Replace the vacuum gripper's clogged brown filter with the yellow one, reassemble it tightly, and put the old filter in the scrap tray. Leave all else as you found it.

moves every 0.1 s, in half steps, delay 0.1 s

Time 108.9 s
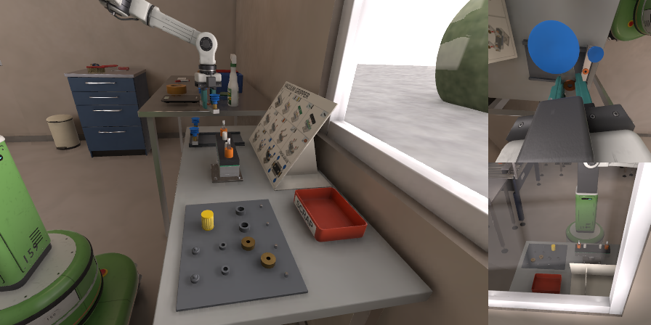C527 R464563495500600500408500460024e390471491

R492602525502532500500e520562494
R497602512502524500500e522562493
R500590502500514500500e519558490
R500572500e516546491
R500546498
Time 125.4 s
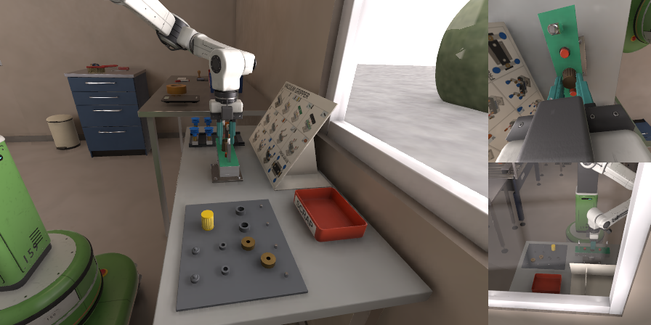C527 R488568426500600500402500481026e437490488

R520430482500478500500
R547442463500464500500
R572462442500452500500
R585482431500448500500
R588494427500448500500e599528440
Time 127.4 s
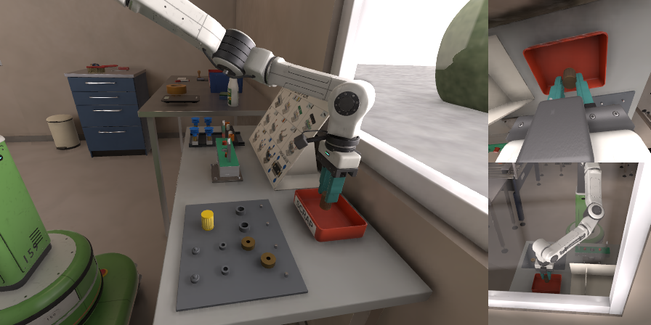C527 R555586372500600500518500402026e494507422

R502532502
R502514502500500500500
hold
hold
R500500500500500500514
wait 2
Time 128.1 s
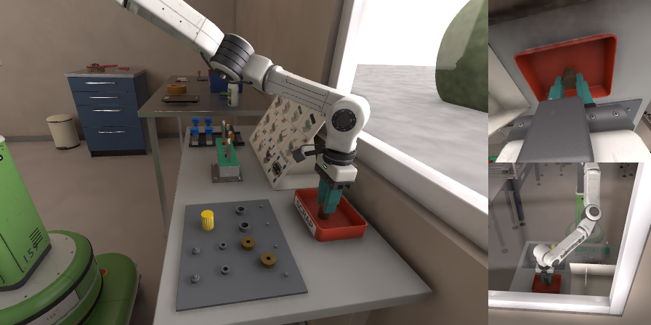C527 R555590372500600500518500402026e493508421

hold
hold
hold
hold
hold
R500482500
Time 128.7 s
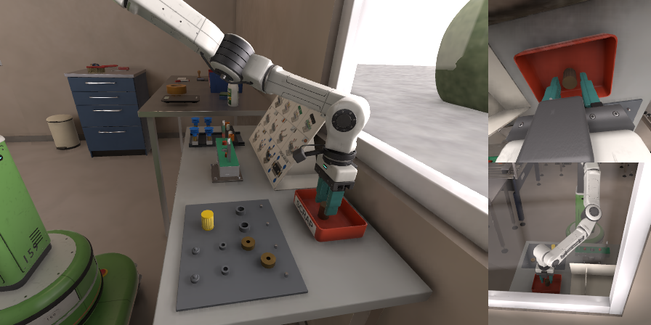C527 R555590372500600500518500402040e493508421

R498462500500502498504
R492436500498508498500
R480420498500516500500e503474542
R457420493500522502500e498478547
R431436487500528502500e490490547
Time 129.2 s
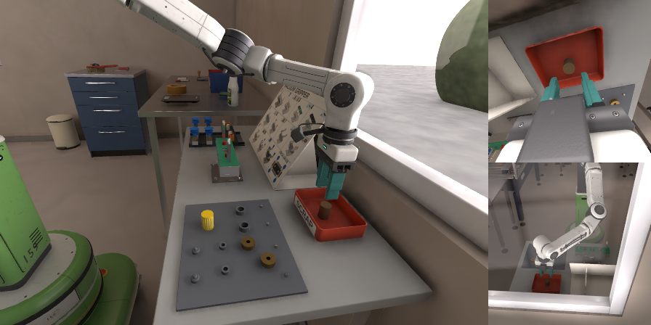C527 R551574371501600500508500400044e493504429

R412460483500530500500e480504545
R402482481502530500500e477512538
R396496479502528502500e475518531
R394500481500528502500e474520525
R392500478500530502500e477518522
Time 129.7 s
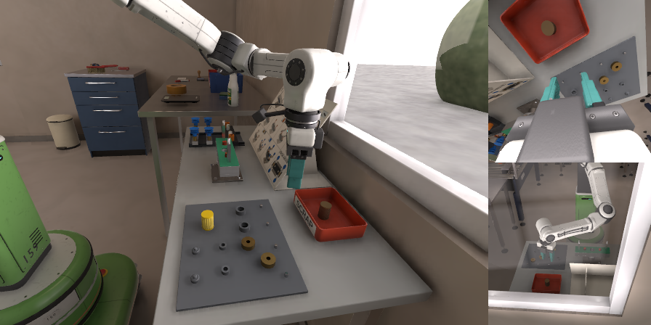C527 R526568366501600500482500402044e487507440

R394502481502530502500e480516516
R394502481502528502500e483514511
R394500479500528502500e486512507
R394502479500530502500
R398506480500528500500
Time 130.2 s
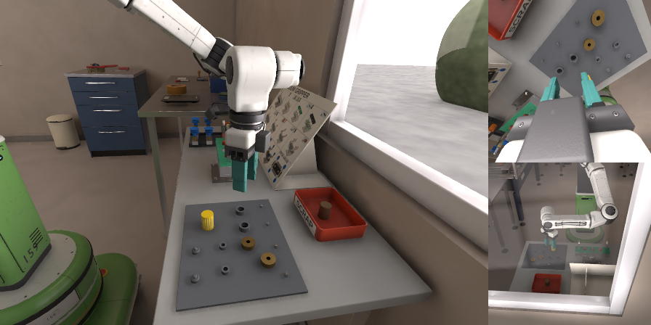C527 R498569361500600500457500410044e483511442

R412526483500522500500
R429546487500514502500
R459550493502508502500
R484538497
R498520500
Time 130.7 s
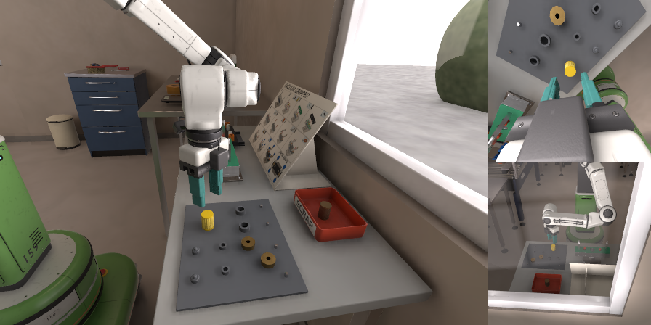C527 R483578358500600500446500416044e479516441

hold
R498500500
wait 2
R500508500
R498520500e498502502
R498536502e494506501
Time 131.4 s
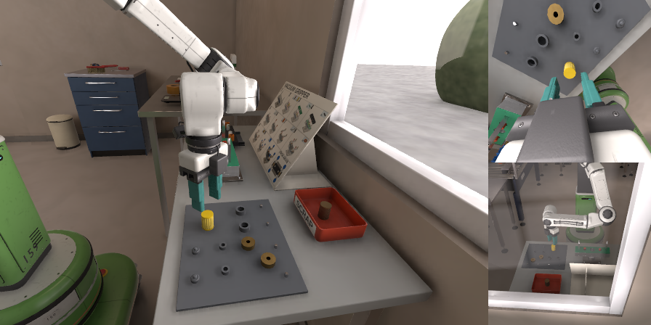C527 R483580358500600500446500416044e478517440

R498544502e490512500
R498540502e490512500
R500526500
R500512500
R500504500
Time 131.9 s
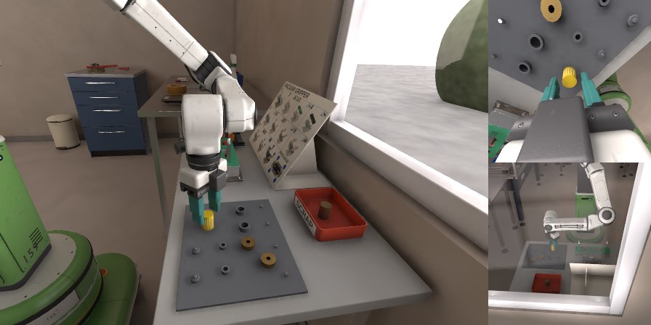C527 R483589358500600500446500416044e476519440

hold
R500500500498500500460
R500500500498500500460
R500498500500500500460
hold
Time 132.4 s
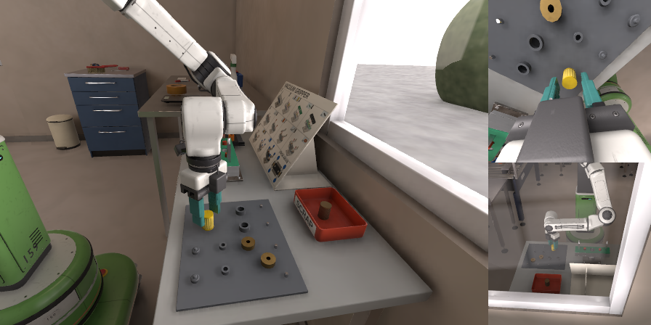C527 R483590358500600499446499416044e476519440

hold
R500500500
R500500500500500500461
hold
hold
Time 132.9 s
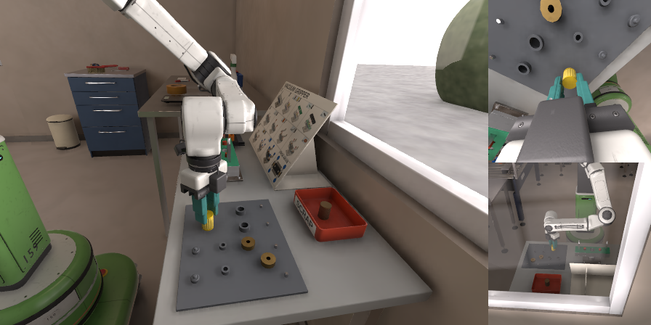C527 R483589358500600500446500416026e476519440

hold
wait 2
R500484500500502500500
R500464500500504500500
R500434500500512500500
R500410502500520500500
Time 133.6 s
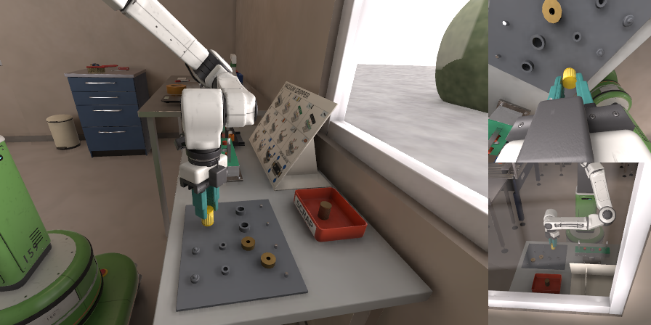C527 R483582358500600499443500418026e478517441

R500396510500524500500e536448512
R501396523500526500500e535440520
R504400540502526500500
R504410558502526500500
R506426577500528500500
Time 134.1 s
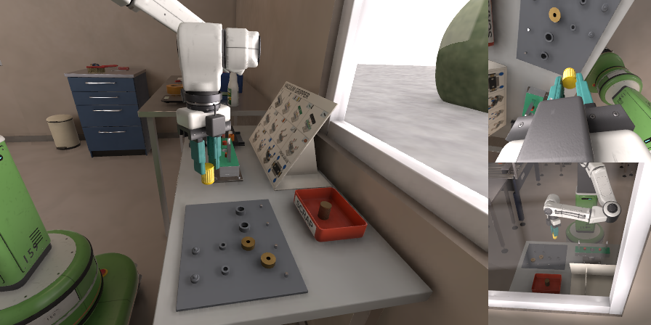C527 R483556366501600500425500433026e485502449

R507444592500528502500
R508464602502526502500
R507480606502526500500
R509490610500526500500
R509496610500528500500e409446587
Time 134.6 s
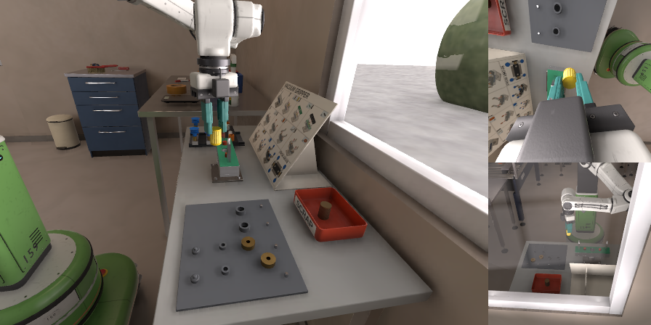C527 R485547393500600499411500454026e469488474

R509500610502528500500e407446578
R509506608502526500500e408450564
R508524602500526500500e409466550
R506544593500524500500e421482534
R505568569500518500500
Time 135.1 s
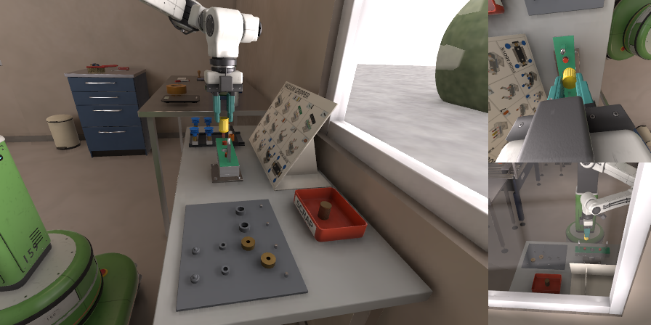C527 R487552420500600499403500476026e445477489

R505582544500512500500
R502572521
R501548506
R500522500
hold
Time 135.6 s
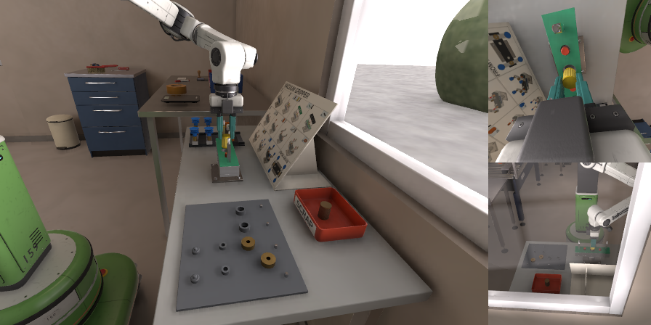C527 R488567426500600499402499481026e441484489

hold
hold
R500504502502502500500
R502508502
R502516500
R500522500
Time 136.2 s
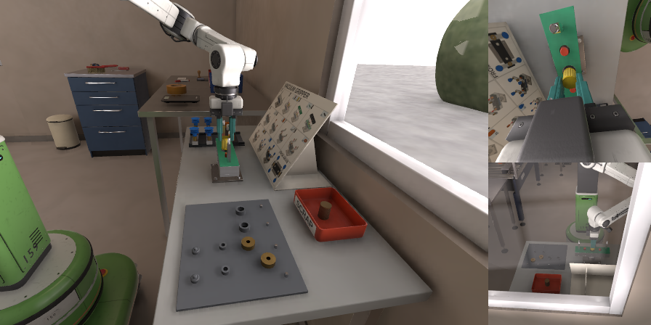C527 R488569426499600500402500482026e441484489

R500528500
R500528500500500498500
R500524500
R500518500
R500510500
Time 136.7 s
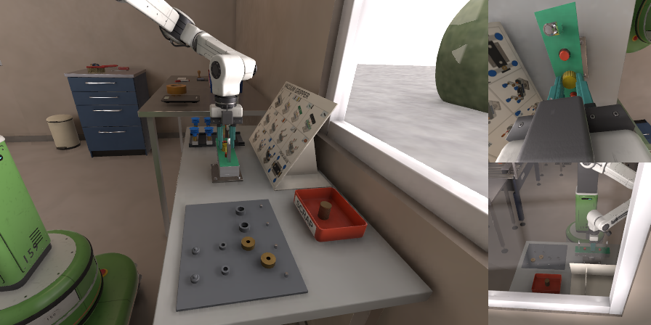C527 R488575426500600500402500482026e441488488

R500504500
hold
hold
R500500500500500500514
hold
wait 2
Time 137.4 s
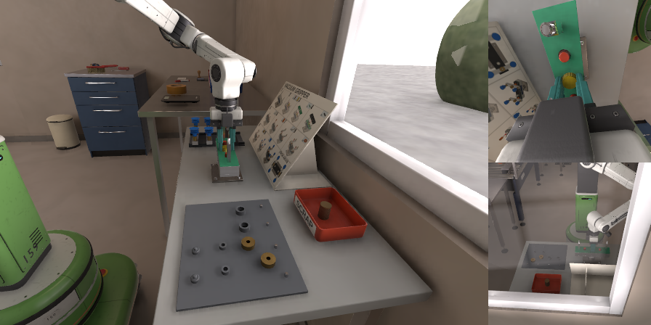C527 R488576426500600500402500482033e441489487

hold
hold
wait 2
R498482500
R498460502500500500530
R498436508
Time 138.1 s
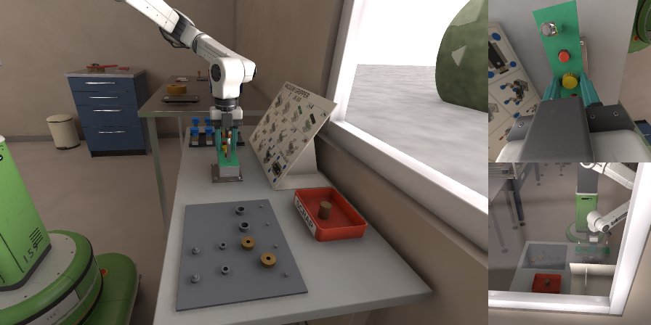C527 R488574426500600500402500482040e441486488

R500420516
R499418541
R498428565e441450524
R495452587e420474519
R495476599e417482515
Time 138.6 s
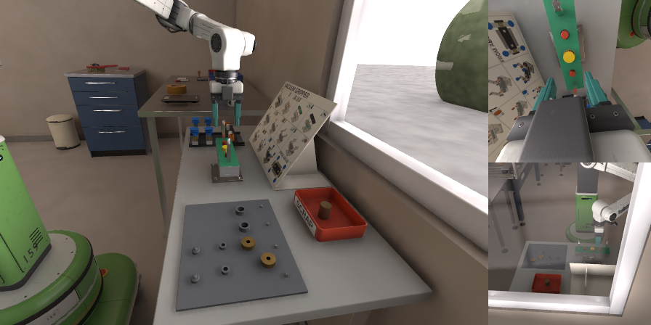C527 R488555437500600500402500482066e429474494

R497492606e421498507
R497496608e426512500
R495500607
R495500607
R497500606
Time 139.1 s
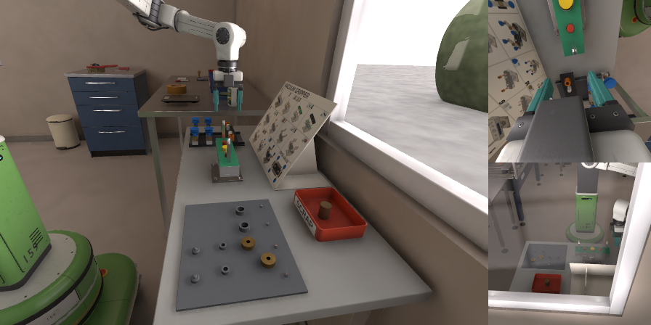C527 R486553465500600500402500482070e411474494

R497500606
R495504605
R496512603
R497534596e498512498
R496556583
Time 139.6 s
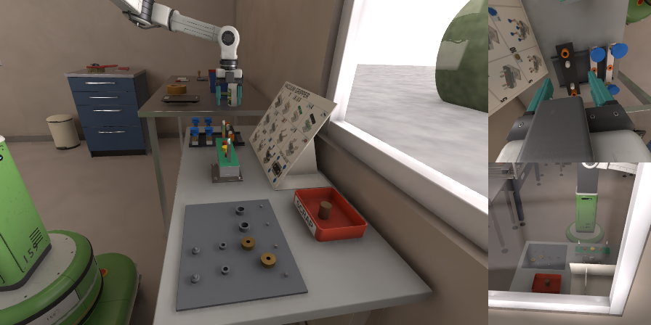C527 R485555492500600500402500482070e406475494

R497576559
R499584534
R501570515
R502548502
R500522498
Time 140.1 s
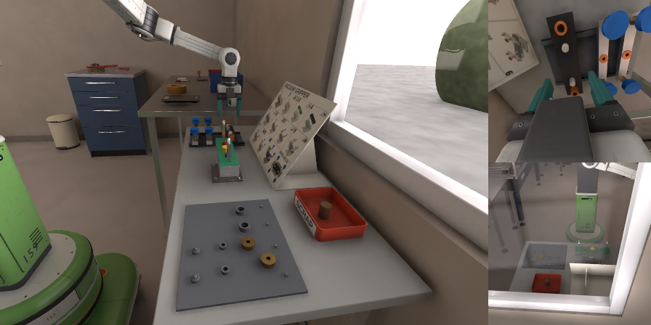C527 R485573504500600500402500482070e409485492

R498508498
hold
hold
hold
R500508500
R500522500500500502500e511506498
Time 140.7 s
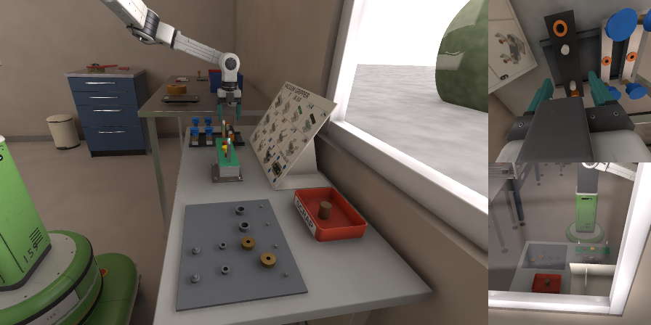C527 R485575504500600500402500482070e409486491

R500542498e515518495
R500554500e514530491
R500562498e513534488
R500558500
R500546500
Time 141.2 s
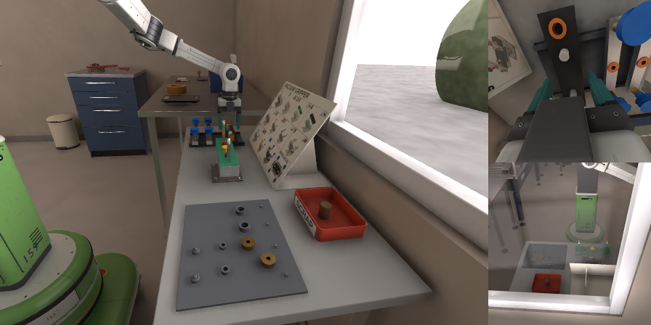C527 R485588503499600500402499482070e413493489

R500530500
R500516500
hold
hold
R500498500500500500460
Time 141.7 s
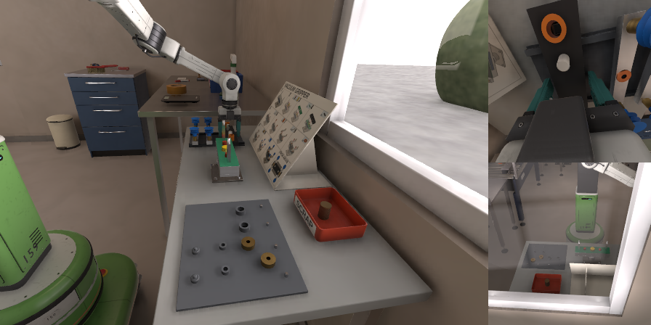C527 R485594504499600500402499482070e415496488

R500498500500500500460
R500498500500500500460
hold
R500500500500500500460
R500500500500500500460
R500500498500500500490
R500500498500500500490
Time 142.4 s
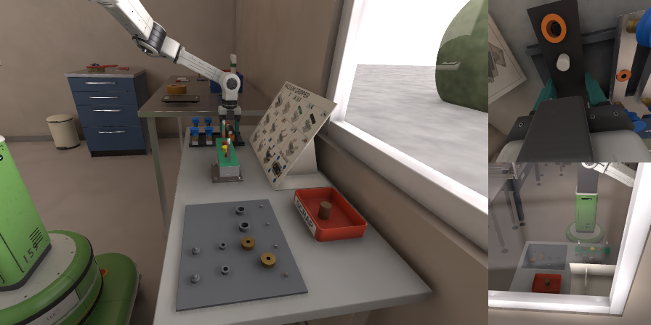C527 R485594504499600500402499482056e415496488

R498500500500500500490
hold
R500500500
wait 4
R500484500
R500464500
R500442500
R500430500
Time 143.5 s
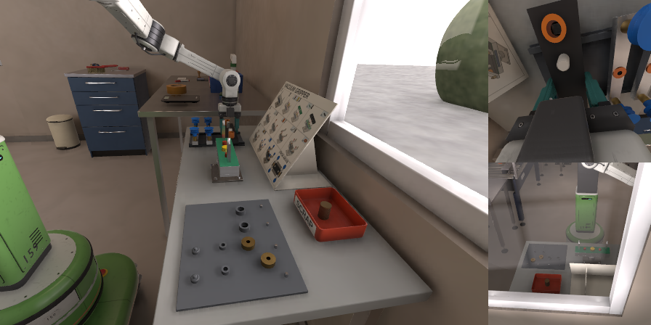C527 R485587504499600500402499482056e413492490

R499426496e482456515
R500428492e485456513
R501432488e487458512
R500434482e488462510
R500436473e490466508
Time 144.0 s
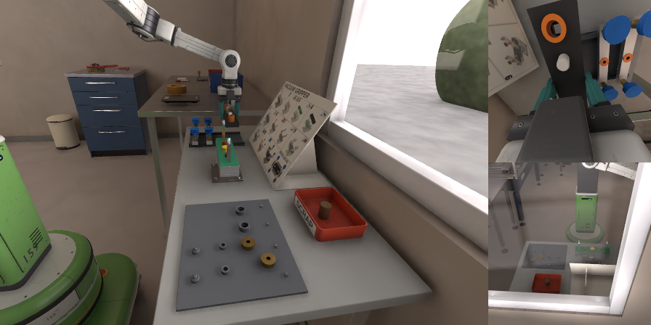C527 R485569501499600500402500482056e409481493

R501440466e492468507
R503448460e490468506
R502454453e495474505
R501462449e497480503
R502470445e503486503
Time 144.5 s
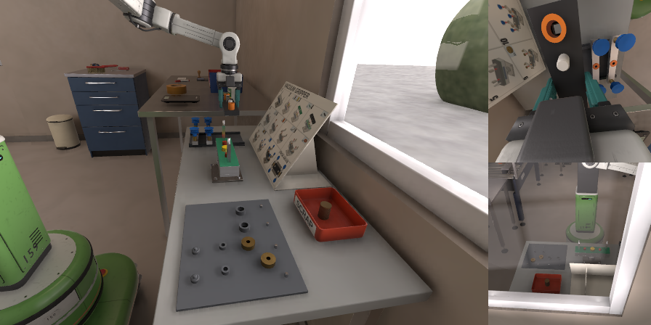C527 R485556490500600500402500482056e407474494

R502476443e505486503
R503482441
R503488439
R501492439
R501494439
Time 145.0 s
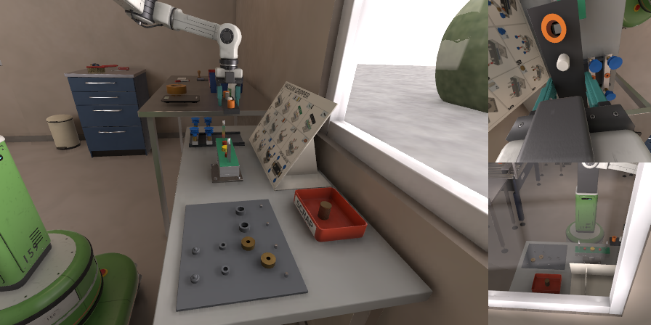C527 R486552474499600500402499482056e409473495

R501496439
R503498439
R503498441
R501498441e527504500
R501498439e529504500
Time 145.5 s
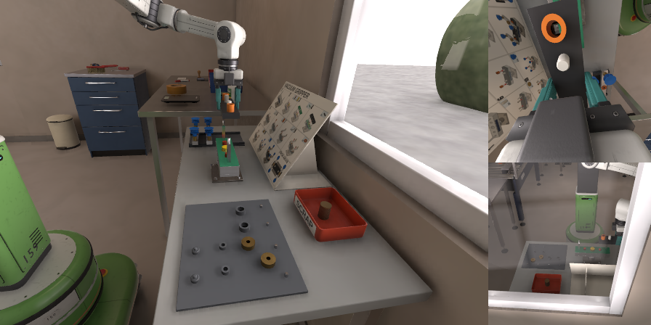C527 R487552459499600500402499482056e415475494

R503498439e531510499
R503500441e533512497
R503498441
R501498441
R501498441
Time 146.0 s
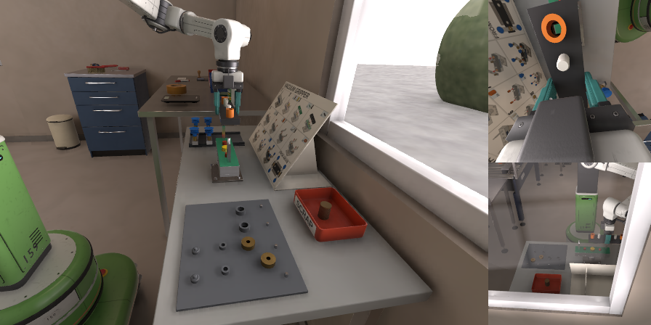C527 R487552443499600500402499482056e425478494

R501498441
R503502439
R503506439
R502514453
R501518467
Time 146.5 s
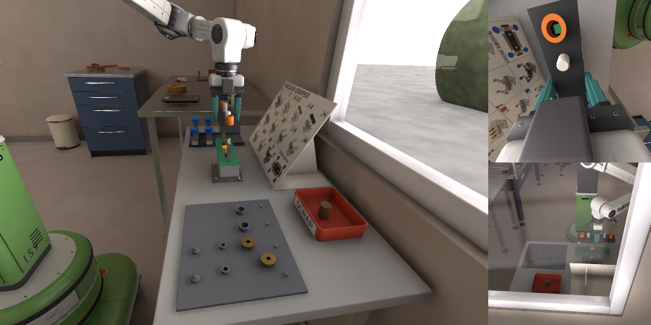C527 R488554428499600500402499482056e436483490

R500514484
hold
hold
hold
R500502500500500498500
R500506500
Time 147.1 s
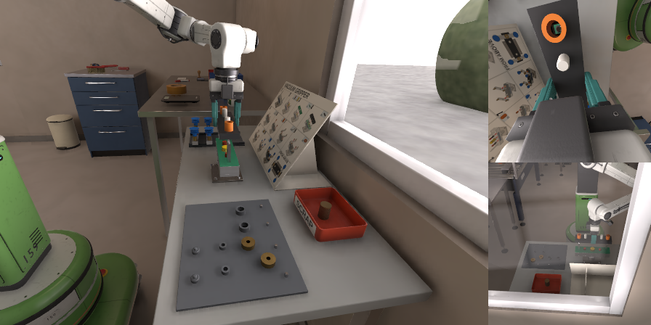C527 R488556426499600500402499482056e437485489

R500516500
R500524500500498500500
R500528500
R500530500
R500530500
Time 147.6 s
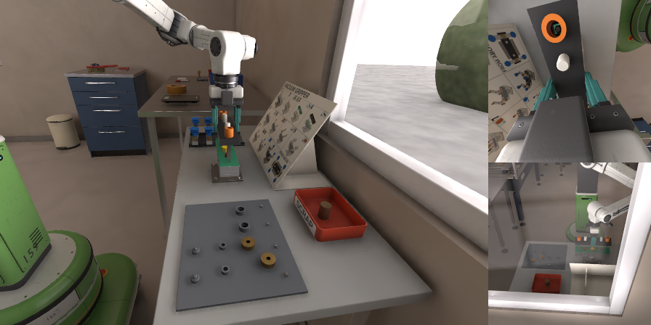C527 R488562426500600500402500482056e436489488

R500530500500500498500
R500530500
R500532500
R500530500
R500530500
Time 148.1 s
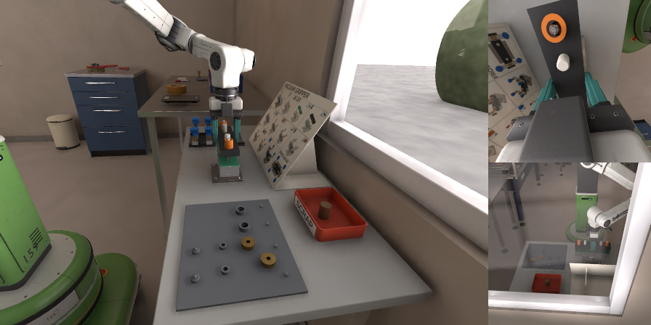C527 R488571426501600500402501482056e435493487

R500526500
R500520500
R500510500
hold
hold
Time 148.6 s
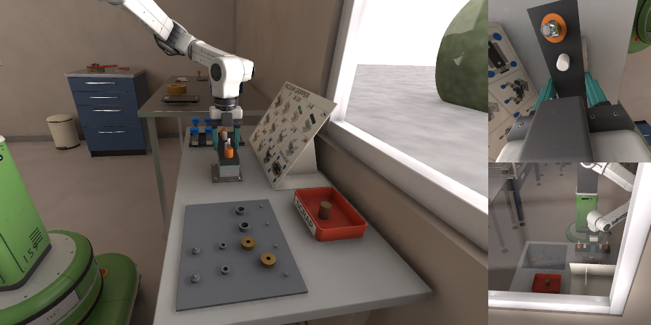C527 R488576426500600500402500482056e435496486

R500502500500500500512
hold
hold
hold
hold
hold
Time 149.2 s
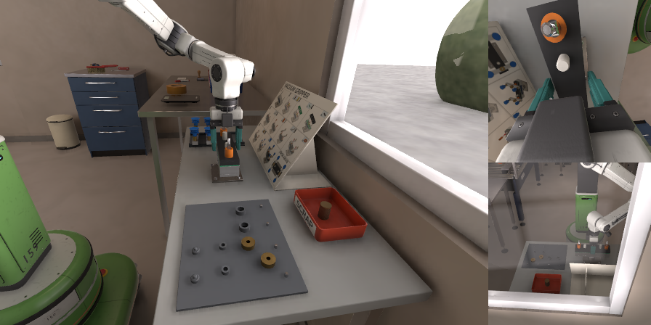C527 R488576426500600500402500482068e435496486

R501494496
R502482492
R503474476
R507474450
R512480427
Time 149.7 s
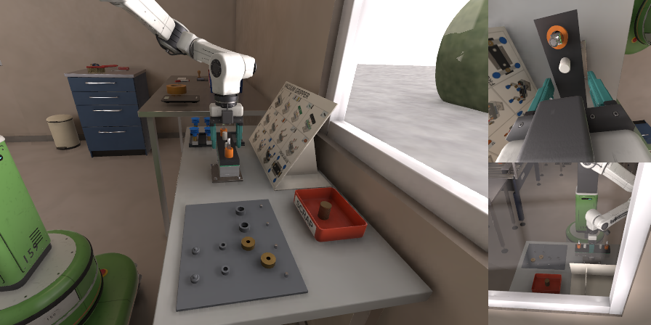C527 R489572421500600500402500482068e439496485

R516490418
R513498429500500500468
R509500449
R504500472
R503500488
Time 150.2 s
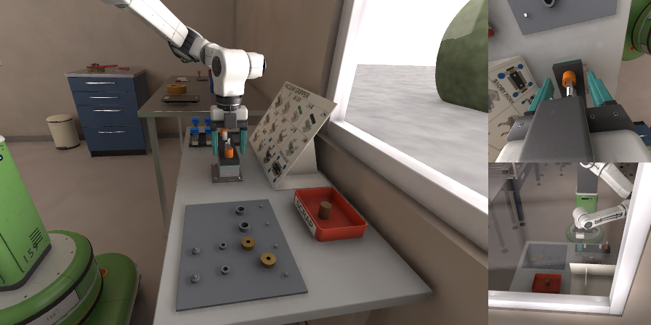C527 R492571405500600500402500482068e452502477

hold
hold
R498500500500500500460
R498500500500500500460
R500498500500500500465
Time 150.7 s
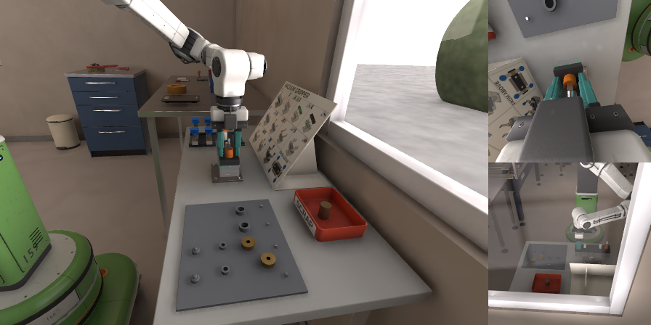C527 R492571405500600500402500482026e452502477

R500498500
hold
hold
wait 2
R500500500500456500500
R500500500500418500521e470542487
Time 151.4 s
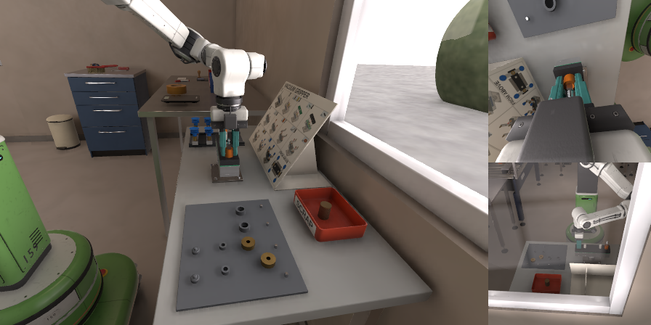C527 R492571405500600500404500471023e451504476

R500500500500436500500
R500498500500474498500
hold
hold
hold
